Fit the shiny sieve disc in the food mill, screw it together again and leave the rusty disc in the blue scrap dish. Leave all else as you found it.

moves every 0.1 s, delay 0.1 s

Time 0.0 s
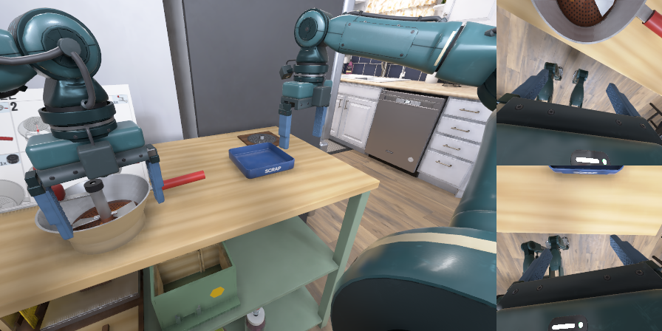C528 R530545367499600501577500563110e585505317 L451553311500600500578500562110e408511250

hold
R500498500 L500498500
R500492500e500492500 L500492500e500492500
R500484500e500484500 L500484500e500483500
R500477500e500478500 L500477500e500478500
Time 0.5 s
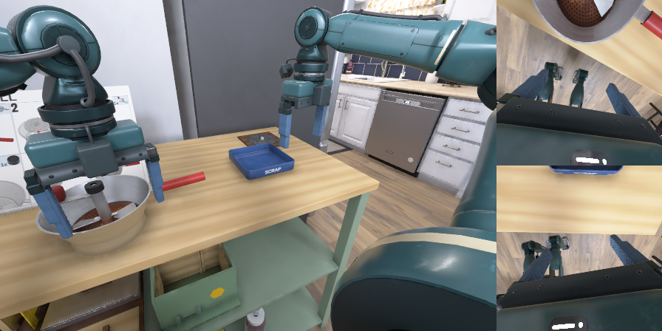C528 R530545367499600500577500564110e585506317 L451553311500600500578500562110e409512250

R500473500e499476499 L500473500e501476500
R500474500e499476499 L500474500e501476500
R500477500e500478500 L500477500e500478500
R500479500e500478500 L500479500e500479500
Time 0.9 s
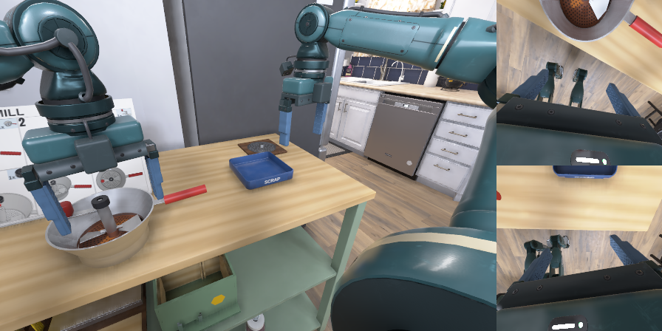C528 R530543367499600501577500564110e584506317 L451551311500600500578500562110e409511250

R500479500e500478500 L500479500e500479500
R500479500e500479500 L500480500e500479500
R500479500e500479500 L500479500e500479500
R500481500e501480500 L500481500e499480500
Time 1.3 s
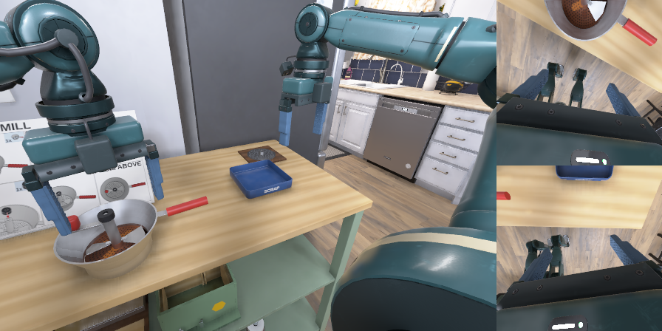C528 R530543367499600501577500564110e584506317 L451551311500600500578500562110e409511250

R500486500e502482501 L500485500e498481500
R500493500
hold
R500501500
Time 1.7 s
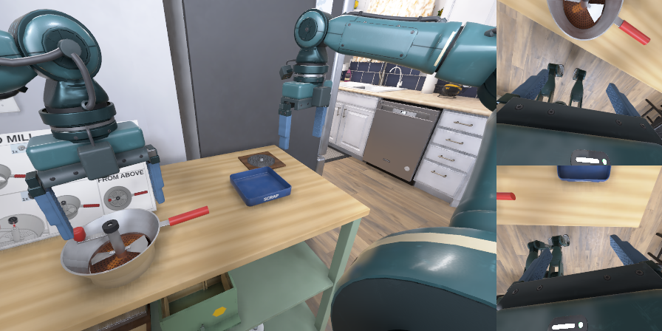C528 R530545367499600501577500563110e585505318 L451553311500600500578500562110e408511250

hold
hold
L500499500
B499498504
B498494511
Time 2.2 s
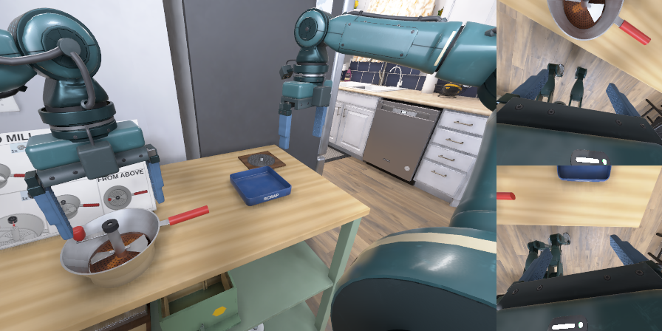C528 R530545367499600501577500563110e585505317 L451553311500600500578500563110e408511250

B497490519
B496486528
B494481536
B493477544
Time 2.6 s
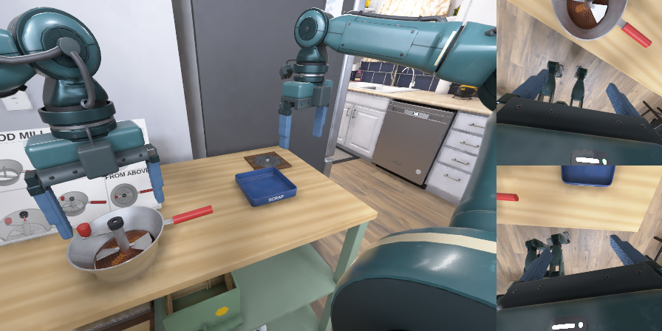C528 R530545367499600501577500563110e585505317 L451553311500600500578500562110e408511250

B492473550
B492470556
B491468562
B491466567
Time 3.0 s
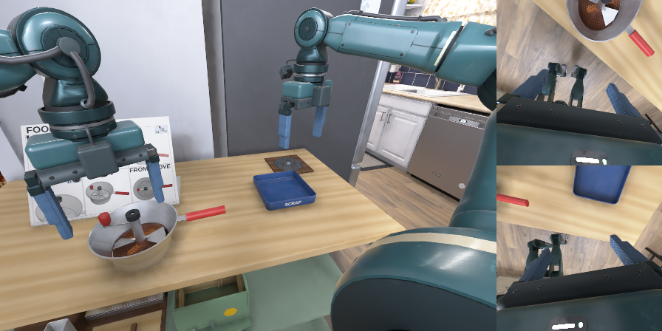C528 R530545367499600501577500563110e585505318 L451553311500600500578500562110e408511250

B490463571
B490462572
B490460575
B490460576
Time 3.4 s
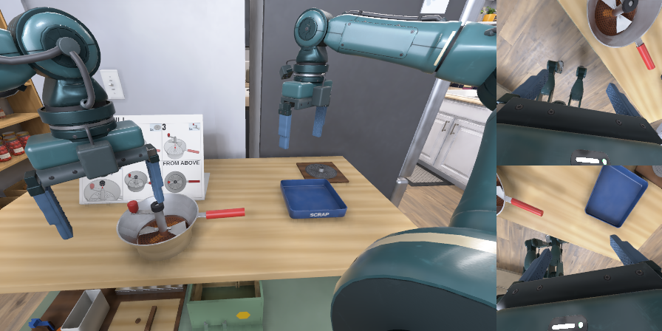C528 R530545367499600500577500563110e585505318 L451553311500600500578500562110e408511250

B489460576
B489461574
B490463571
B491464568
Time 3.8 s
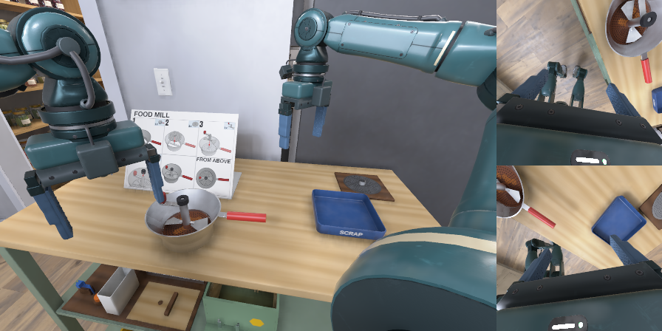C528 R530545367499600500577500563110e585505318 L451553311500600500578500562110e408511250

B491466565
B491469560
B492472555
B493475548
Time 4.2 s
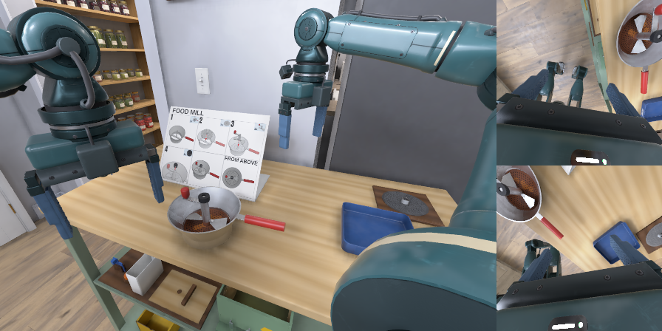C528 R530545367499600500577500563110e584505317 L451553311500600500578500562110e408511250

B494479540
B495483532
B496487525
B497492516
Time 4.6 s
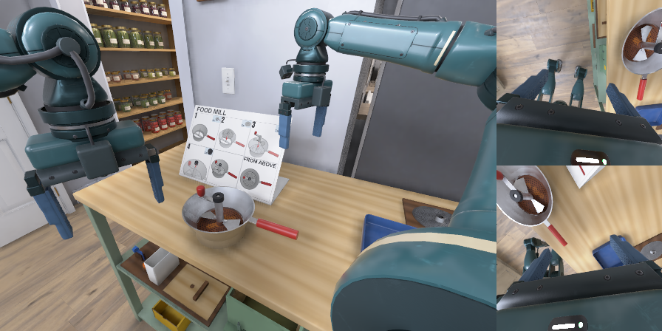C528 R530545367499600500577500563110e585505317 L451553311500600500578500562110e408511250

hold
hold
hold
hold
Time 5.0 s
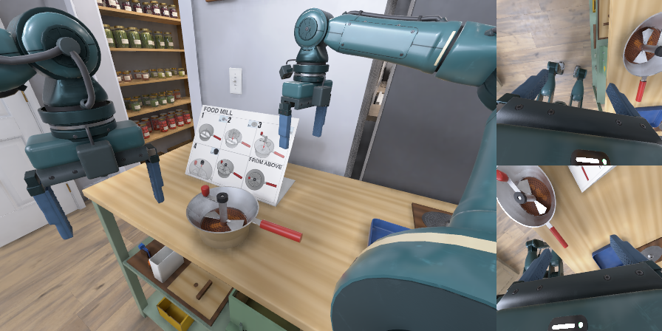C528 R530545367499600501577500563110e585505317 L451553311500600500578500562110e408511250

hold
R488505500500514500460
R475511500500528500460
R463516499500536499460
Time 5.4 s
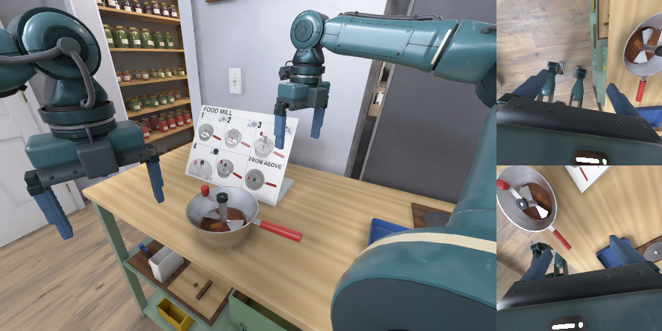C528 R526546367499600501585500552103e583504318 L451553311500600500578500562110e408511250

R454519499500540500462
R447522500500543500500
R443524500500545500500e457495518
R442525500501546501500e460509525
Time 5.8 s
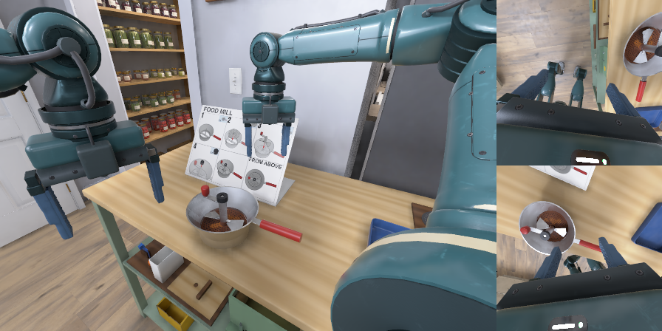C528 R507555367501600500600499496067e569496321 L451553311500600500578500562110e408511250

R443525500501547501500e461515526
R449523499501546501500e464518523
R458523499500546501500e471522520
R474521500500544501500e482517514
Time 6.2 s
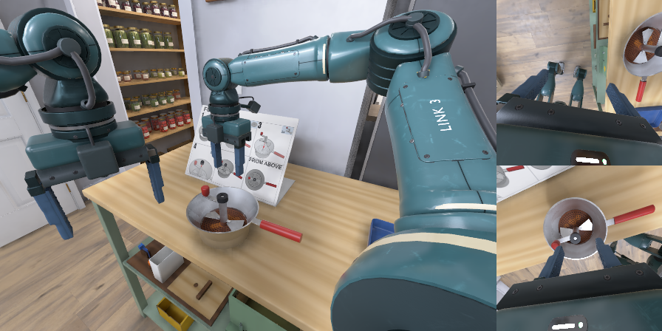C528 R484565366501600500575500434060e552501331 L451553311500600500578500562110e409510250

R487519501501542500500e489508506
R495513500501538500500
R498509499500533500500
R499504500500520501500
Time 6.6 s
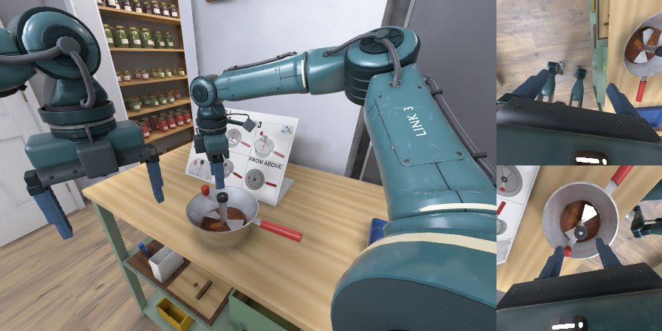C528 R479572366500600500526500403060e545505334 L451553311500600500578500563110e408510250

hold
R501500500500501500500
hold
R501501500500500500484
R504511499
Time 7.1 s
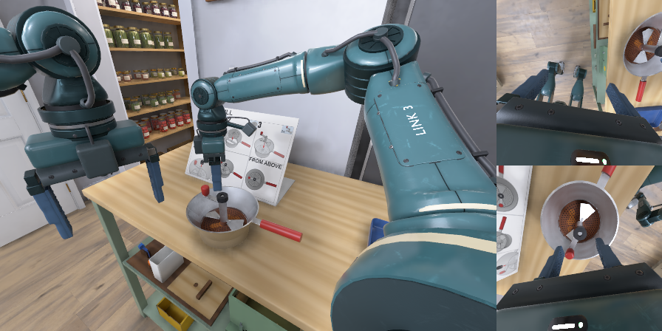C528 R479573366500600500514500401060e545504334 L451553311500600500578500562110e409510250

R508521498501500500500
R507526498
R504524499
R501517500
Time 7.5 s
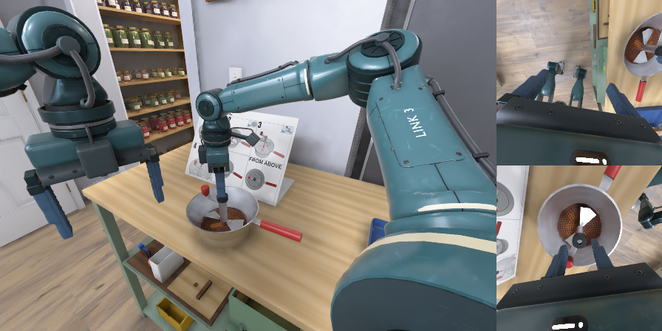C528 R481580366500600501514501401044e547506335 L451553311500600500578500562110e408510250

R500510500
R500505500
hold
hold
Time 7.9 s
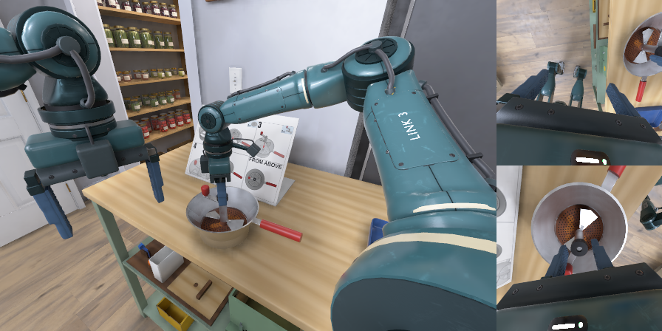C528 R481585365500600501514501401044e546508336 L451553311500600500578500562110e408510250

hold
R500500500500500500477
hold
hold
hold
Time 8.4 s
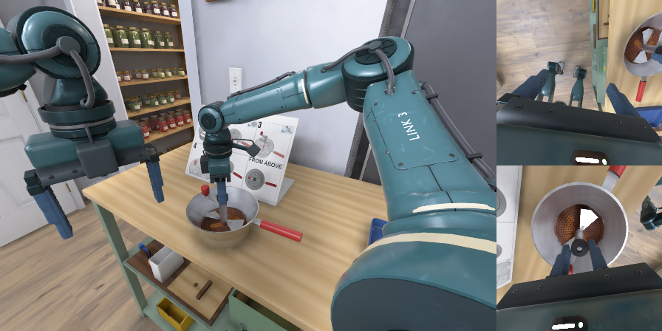C528 R481585366500600501514501401030e546508336 L451553311500600500578500562110e408510250

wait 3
R500502500500500500490
R500504500500498500500
R500506500500495500500
R500507500499489500500
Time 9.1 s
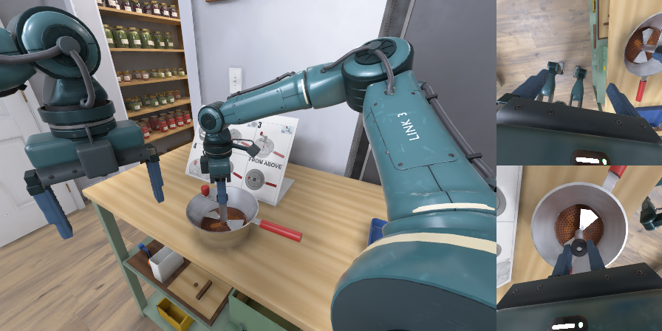C528 R481585366500600501515501401029e546508336 L451553311500600500578500562110e408510250

R500507500499483500500
R501507500499476499500
R501507500499469499500
R501507500499472500500
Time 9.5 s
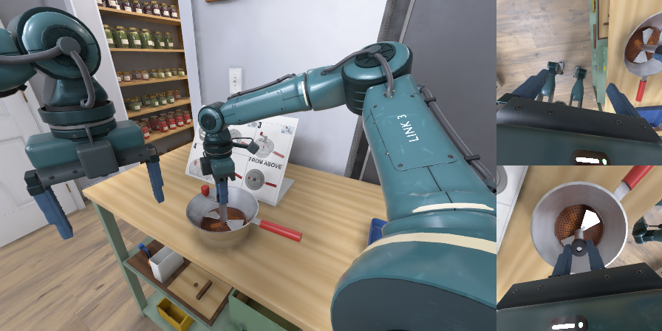C528 R481585366500600500541500409028e546509337 L451553311500600500578500562110e408511251

R500507500499485500500
hold
hold
R500506500499478500500
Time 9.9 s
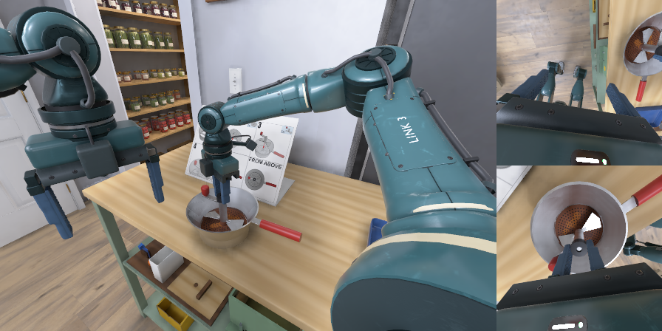C528 R481585366500600501558500418028e547510337 L451553311500600500578500562110e408511251

R500506500499456500500
R500505500499446500500
R500504500499446500500
R500504500499446500500
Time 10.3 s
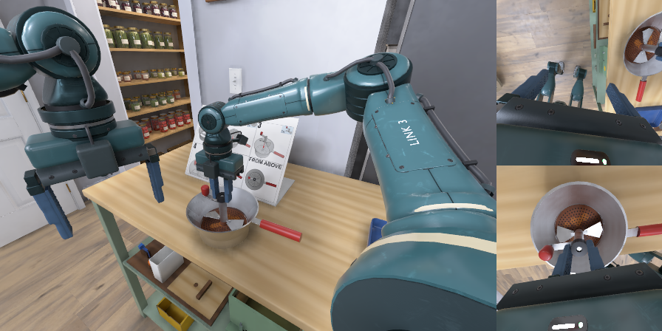C528 R481585366500600501593500464028e548512338 L451553311500600500578500562110e408510250

R500503500498446500500e503512505
R500503500498446499500
R500502500499446500500
R500501500499445500500
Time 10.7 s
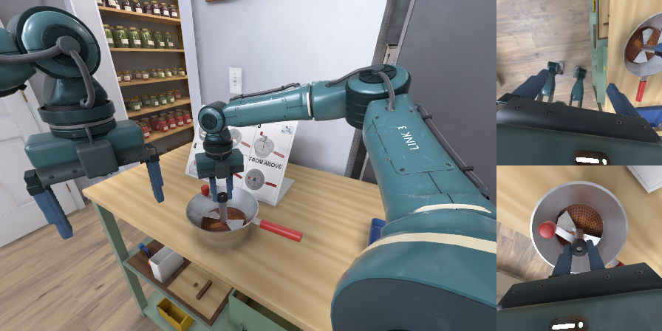C528 R481585366500600500592500540028e550516339 L451553311500600500578500562110e408510250

R500501500499446500500
R499500500499447500500e499499500
R499500500499447500500
R499499500499446500500
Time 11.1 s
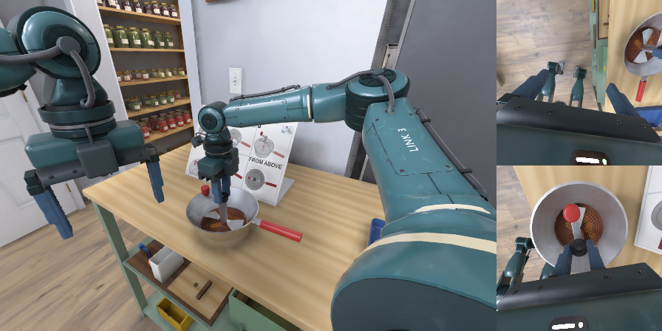C528 R481585366501600500537500593028e550517340 L451553311500600500578500562110e408511250

R500499500499447500500e499498499
R500499500499447501500
R499499500498447501500
R500499500498446500500e499501501
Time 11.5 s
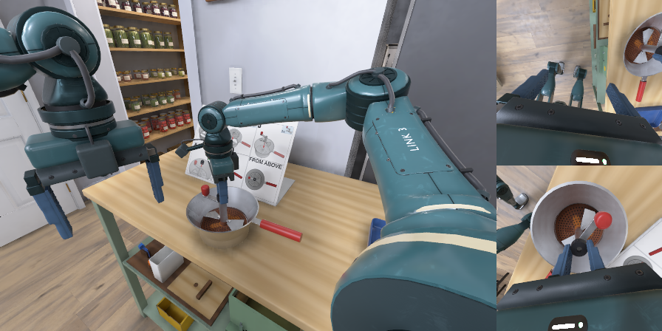C528 R482585366500600501461499592028e550517340 L451553311500600500578500562110e409510250

R500499499499447500500e498496499
R500499499499446500500
R500499499498447500500
R500499500498446500500e499499500
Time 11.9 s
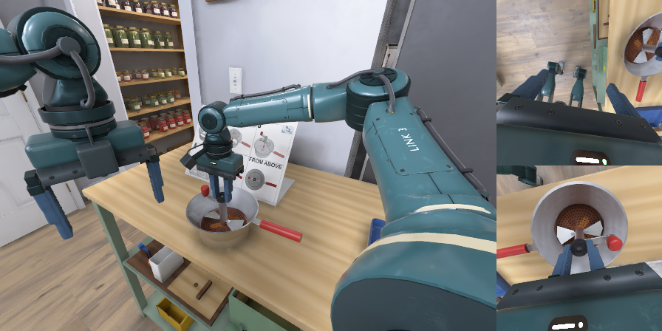C528 R481585366500600501407500538028e550517340 L451553311500600500578500562110e408510250

R500499500499446500500
R500499500499447500500
R500499500499447500500
R500499500499447500500
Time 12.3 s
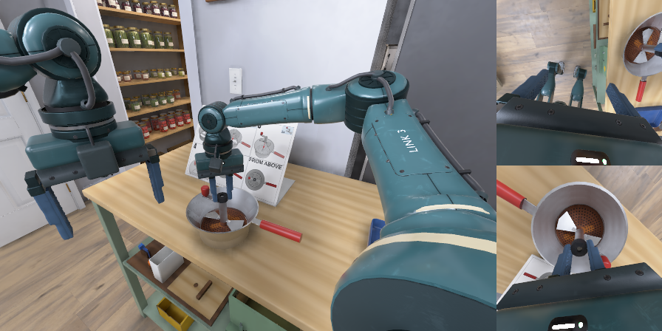C528 R481585366500600500408500461028e550518340 L451553311500600500578500562110e408511250

R500499500499451500500
R500499500499468500500
hold
R500500500500498501500
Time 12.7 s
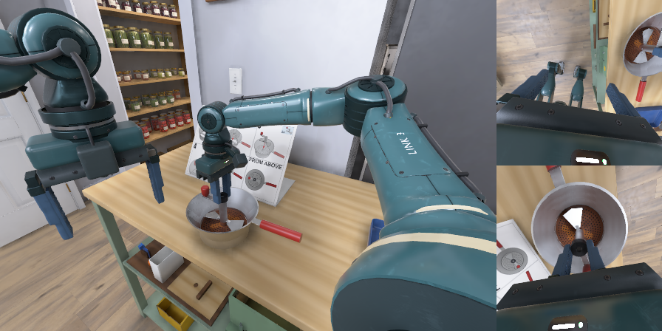C528 R481585366501600500443500418028e551520341 L451553311500600500578500562110e408511250

hold
hold
R500500500500502500510
R500499500500506500500
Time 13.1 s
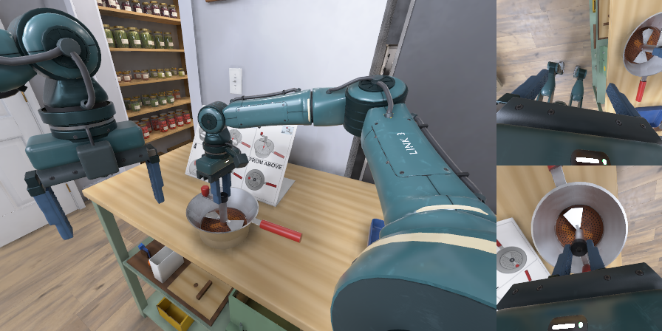C528 R481585366501600500443500418028e551520341 L451553311500600500578500562110e408511250

R500499500500516500500
R500500499500526500500
R500501499500539500500
R500501500500548500500
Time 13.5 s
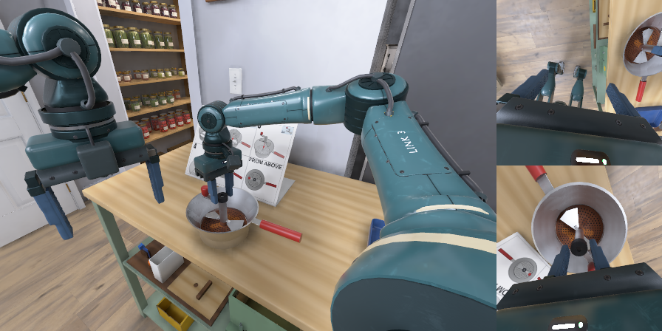C528 R481585365501600500422500437038e550519340 L451553311500600500578500562110e408511250

R500500500500552500500
R500499500500553500500e499496498
R500500500500553499500
R500500500500553499500
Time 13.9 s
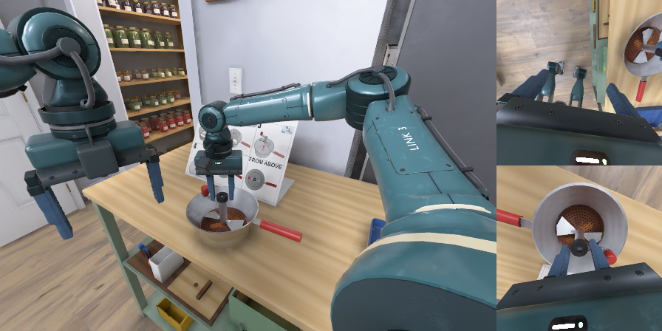C528 R481585365500600499400500508038e550516339 L451553311500600500578500563110e408510250

R500500500501554499500
R500500500501553499500
R500500500500553500500
R500500500500554500500
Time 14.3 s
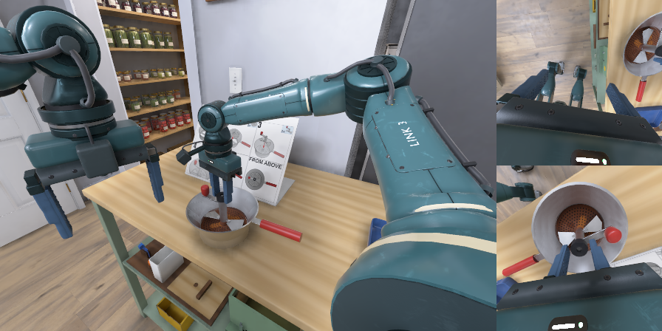C528 R481585365500600500435500576038e549513338 L451553311500600500578500562110e409510250

R501500500500553499500
R500500500500554499500
R500499500500554499500
R500500500501554499500
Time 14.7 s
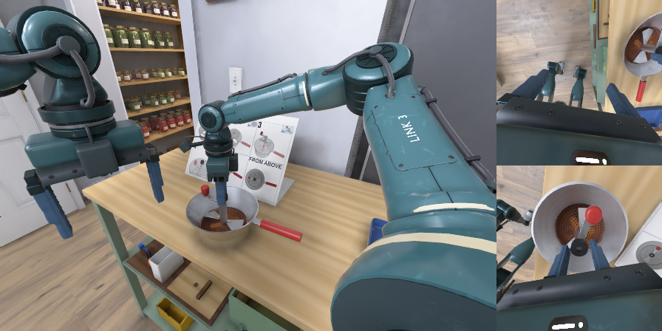C528 R481585365500600499507501600038e547509336 L451553311500600500578500562110e409510250

R500500500501553499500e500499500
R500500500500553500500
R501500501500553500500e502502501
R500500500500554499500e500501500
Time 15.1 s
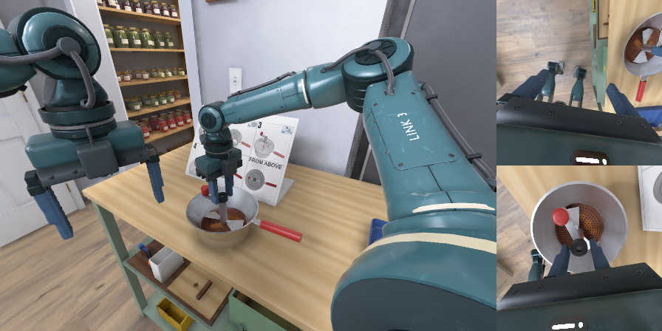C528 R481585365500600499575501566038e546508336 L451553311500600500578500562110e408511250

R500500500500553499500
R500500500501553499500e500500500
R500500500501554500500
R500501500500553500500e502503502
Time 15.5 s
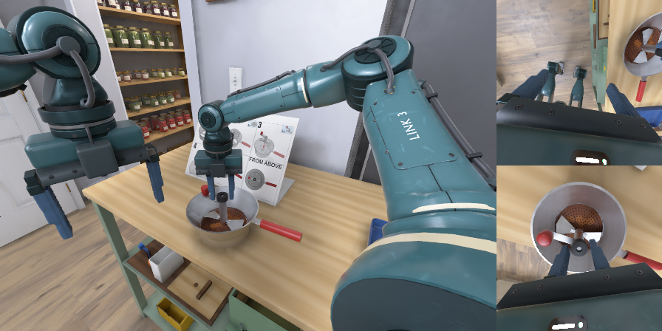C528 R481585365500600500600500495038e546507336 L451553311500600500578500562110e409510250

R500500500500553499500
R500500500500550499500e501502501
R500499500501532500500
hold
